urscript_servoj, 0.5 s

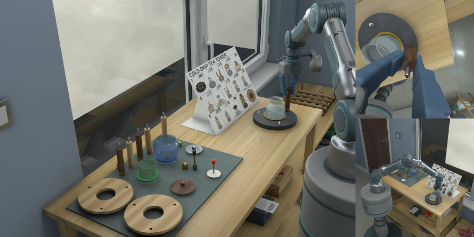R joints 52 52 72 0 56 164, 446 -542 122, 0 0 -100, -59 -81 0, 23. Torso joints 205. Base. Camera -189 1222 946, 52 -72 -46, -82 -57 -4
servoj([0.9154, 0.9114, 1.2502, -0.0022, 0.9724, 2.8584])
rq_move(191)
set_torso([0.205])
set_base([0.000, 0.000, 0.0000])

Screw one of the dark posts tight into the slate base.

servoj([0.9160, 0.9130, 1.2460, 0.0010, 0.9692, 2.7539])
rq_move(148)
set_base([0.000, 0.000, -0.0002])
